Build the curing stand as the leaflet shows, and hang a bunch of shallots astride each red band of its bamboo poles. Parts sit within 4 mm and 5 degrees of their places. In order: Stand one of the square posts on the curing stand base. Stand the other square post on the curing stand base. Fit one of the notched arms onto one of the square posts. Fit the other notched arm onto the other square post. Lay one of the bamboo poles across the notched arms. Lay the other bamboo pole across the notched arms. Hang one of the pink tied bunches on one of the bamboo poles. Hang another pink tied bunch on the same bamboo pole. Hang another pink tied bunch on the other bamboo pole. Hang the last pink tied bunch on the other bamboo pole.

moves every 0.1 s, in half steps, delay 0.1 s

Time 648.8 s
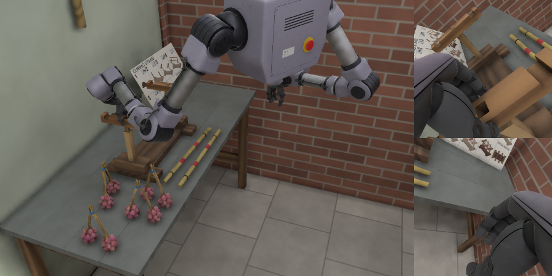C534 R571734654500600500439500579034t515522624i523571625m505571625r487571622l467572609e636674572 L408716592500600499457499410030t515476624i522431626m505431625r487432622l468433609e452678515

L500510500l499503499
L500510500m500508498l498502500
L498510499l498501500
L499512502l498501500
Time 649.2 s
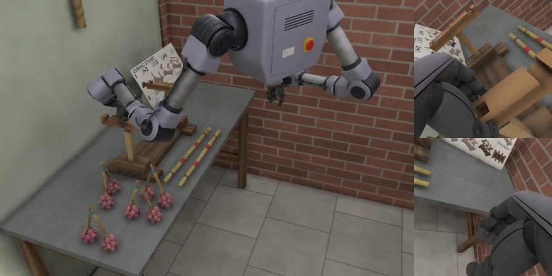C534 R571734654500600500439500579034t515522624i523571625m505571625r487571622l467572609e636674572 L408718591500600499457499410030t515476624i522431626m505431626r487432622l468433609e452678516

L499512502l498502500
L500512500t502472491l498502500
L498510499l498502500
L500510500l498502500
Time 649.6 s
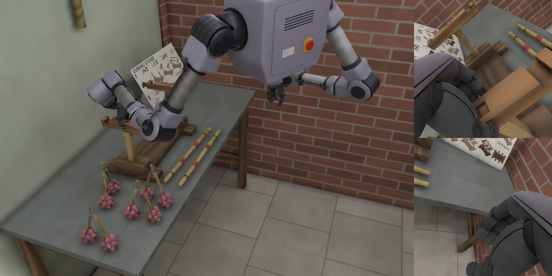C534 R571735654500600500439500579034t515522624i523571625m505571625r487571622l467572609e636674572 L408721591500600499457499410030t515476624i522431626m505431626r487432622l468433609e453678516

L499510502i499516496l498502500
L500512500t501473491l498502500
L500510500l498502500
Li499515496l498502500
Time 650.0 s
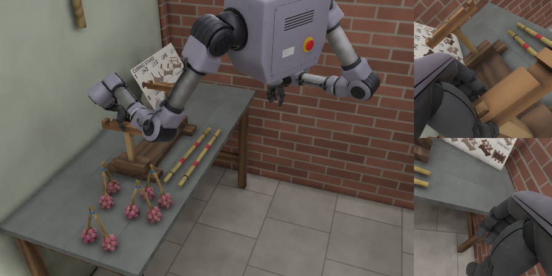C534 R571734654500600500439500579034t515522624i523571625m505571625r487571622l467572609e636674572 L408723592500600499457499410030t515476624i522431626m505431626r487432622l468433609e454679517

Li499515496l498502500
Li499515496l498502500
Lt501475492i499514496m500507497l498502500
R491514505 Lt501487497i500507498m500503499r500502499l499501500
R474538510500498500500 L501508498t500499500i500499500m500500501r500499500l500499500
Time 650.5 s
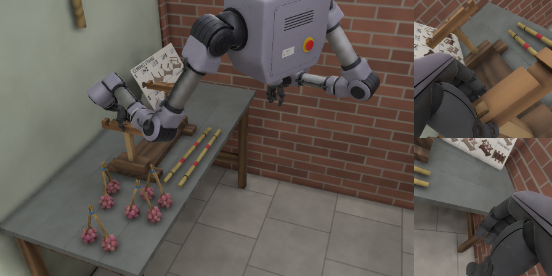C534 R571735654500600500439500579034t515522624i523571625m505571625r487571622l467572609e634675571 L408723592499600499457499410031t515477624i522431626m505431625r487432622l468433609e454679517

R455564517500496500500 Lt500501500m500499500
R441580521500496500500 L500506497i500499500m500499500r500499500l500499500
R440584523500496500500 Li500499500m500499500r500499500l500498500
R442578520500496500500 Lt500501500i500498500m500498500r500498500
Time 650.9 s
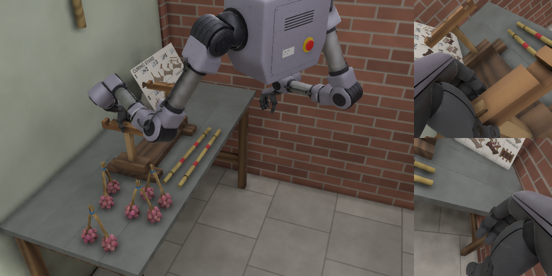C534 R560751658500600500436500577034t515522624i523571625m505571625r487571622l467572609e616685572 L408723592499600499458499409035t515479624i523429626m505430626r487431622l468432609e454679517

R456562516 L500484500t500504500i501494500m500495500r499494500l499494500
R466548513500498500500 L503458500t500507500i501493500m500492500r499492500l498490500
R478530508 L502430501500502500500t500505500r499493500
L506414502m500497499
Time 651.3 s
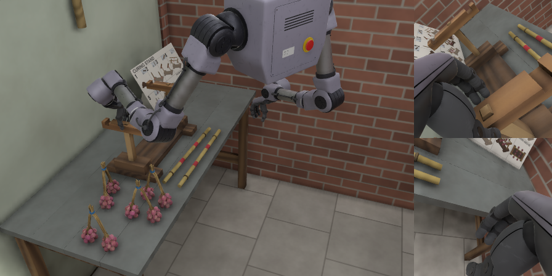C534 R553761661500600499435501576034t515522624i523571625m505571625r487571622l467572609e606688575 L408718592499600499457499410046t515484624i523423626m505423626r487424622l466424610e453678516

L507412504
L507420504
L506434505
L505450504
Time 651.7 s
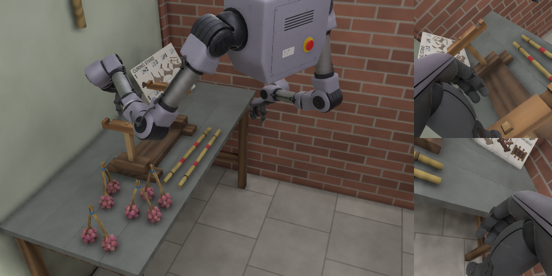C534 R552761661500600499435501576034t515522624i523571625m505571625r487571622l467572609e605688576 L409701592499600499457499410049t515485624i523421626m505422625r486421622l465421609e448675514

L503470503
L503488500
hold
L500500500
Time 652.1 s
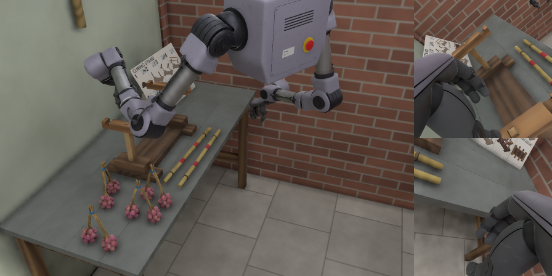C534 R552761661500600499435500576034t515522624i523571625m505571625r487571622l467572609e605688576 L410695593499600499457499410049t515485624i523421626m505422625r486421622l465421609e445673514

hold
B500502504
B498506515
B496513529
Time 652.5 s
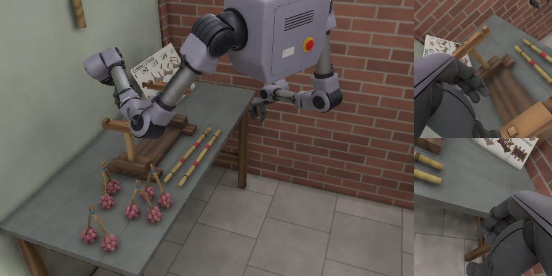C534 R551761661500600499435500576034t515522624i523571625m505571625r487571622l467572609e605688576 L410695592500600499457499410049t515485624i523421626m505422625r486421622l465421609e445673513

B494520544
B492526557
B490529567
B488532574
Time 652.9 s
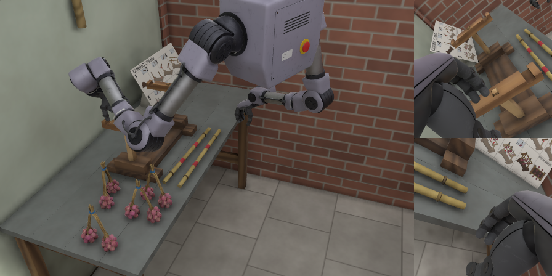C534 R528761651500600500423500564034t515522624i523571625m505571625r487571622l467572609e594688576 L399695560500600499472499404049t515485624i523421626m505422625r486421622l465421609e446673488

B487534577
B488534577
B489533575
B490529568
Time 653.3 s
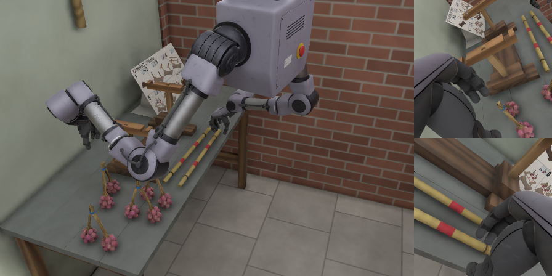C534 R502761634500600499413501548034t515522624i523571625m505571625r487571622l467572609e583688573 L392695520500600499491499400049t515485624i523421626m505422625r486421622l465421609e452673462

B491525558
B493520545
B495514532
B498508518
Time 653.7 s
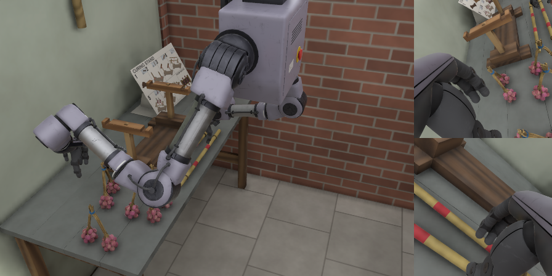C534 R483761616501600500406501534034t515522624i523571625m505571625r487571622l467572609e572688569 L393695487500600499507499400049t515485624i523421626m505422625r486421622l465421609e462673437

R500500503
hold
hold
hold
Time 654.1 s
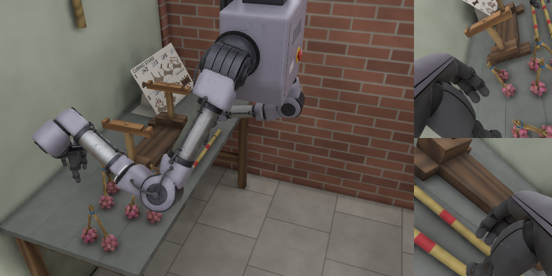C534 R481761615500600500405500532034t515522624i523571625m505571625r487571622l467572609e570688568 L394695483500600499509499400049t515485624i523421626m505422625r486421622l465421609e464673433

hold
hold
R500504500
R503528503
R505554504
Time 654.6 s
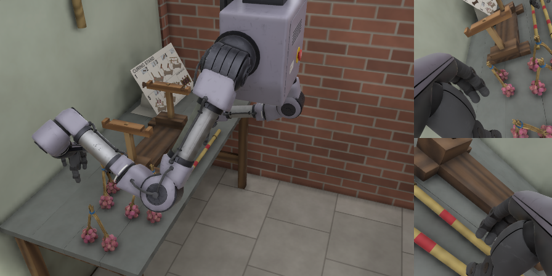C534 R481762614500600500405500532034t515522624i523571625m505571625r487571622l467572609e569689568 L394695483500600499509499400049t515485624i523421626m505422625r486421622l465421609e464673433

R505570504
R503570503502502501500
R502558501
R502544501
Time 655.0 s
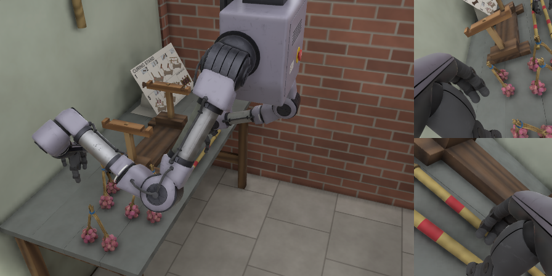C534 R482774615500600500406500533034t515522624i523571625m505571625r487571622l467572609e566690569 L394695483500600499509499400049t515485624i523421626m505422625r486421622l465421609e464673433

R500524500
hold
hold
R500500500
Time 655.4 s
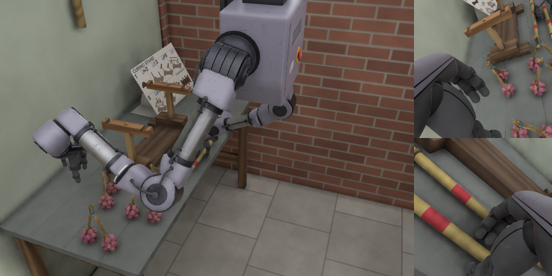C534 R482780615500600500406500533034t515522624i523571625m505571625r487571622l467572609e563690570 L394695483500600499509499400049t515485624i523421626m505422625r486421622l465421609e464673433

Rt500501500i500499500m500498500r500498500l500498500
Rt500505500i500495500m500495500r500494500l501495500
Rt500508500i499492500m500492500r501491500l502492500
Rt500510500i499490500m500490500r501490500l502490500
Rt500510500i499492500m500495500r500494500l501495500
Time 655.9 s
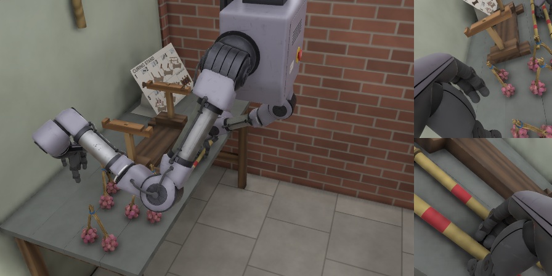C534 R482780615500600500406500533022t515528624i522565625m505565625r488564622l468565609e563690570 L394695483500600499509499400049t515485624i523421626m505422625r486421622l465421609e464673433

Rt500503500m500495500r500495500l501495500
Rt500504498i500497499m500498499r500495500l501495500
Rt501515494i499492497m500495498
Rt503527489i499487495m500494497r500496498
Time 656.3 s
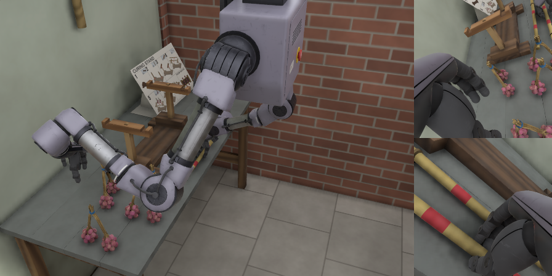C534 R482780615500600500406500533015t515530624i522561626m505560625r488558622l470558609e563690570 L394695483500600499509499400049t515485624i523421626m505422625r486421622l465421609e464673433

Rt503529488i499486494m500493497r500495498
R500494500i499484494m500492497l500499500
R499468502
R499438502
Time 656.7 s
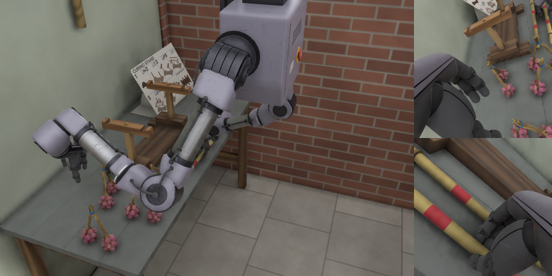C534 R482779615500600500406500533012t515533624i522561625m505560625r488558622l470556609e563690570 L394695483500600499509499400049t515485624i523421626m505422625r486421622l465421609e464673433

R492408504
R485394506
R477384509
R473384511
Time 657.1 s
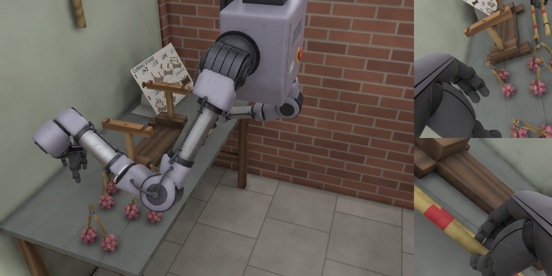C534 R479757616500600500406500533012t515533624i522561625m505560625r488558622l470556609e569689569 L394695483500600499509499400049t515485624i523421626m505422625r486421622l465421609e464673433

R470384511t503526490
R470386511
R470386511498498499500
R467386512
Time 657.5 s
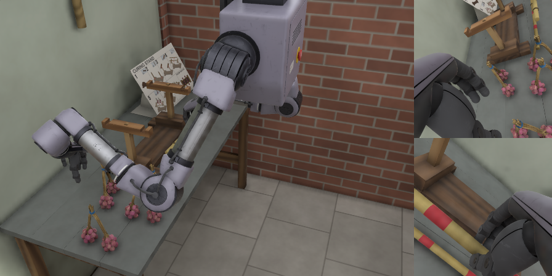C534 R473733618500600500406500533012t516533624i522561625m505559625r488558622l470556609e567689573 L394695483500600499509499400049t515485624i523421626m505422625r486421622l465421609e464673433

R455396517t502525490i499485494
R437404523
R418424531
R404442535
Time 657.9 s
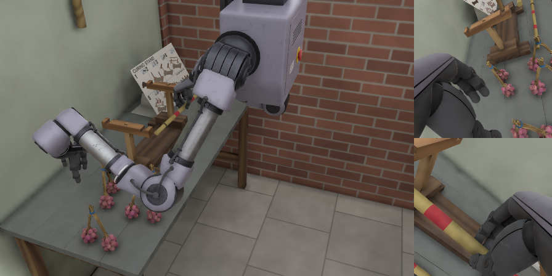C534 R464716622500600500405500532012t516533624i522561625m505559625r488558622l470556609e557691578 L394695483500600499509499400049t515485624i523421626m505422625r486421622l465421609e464673433

R396460539500498500500
R392474540t502524491i499486495m500493497
R390484542
R388490542
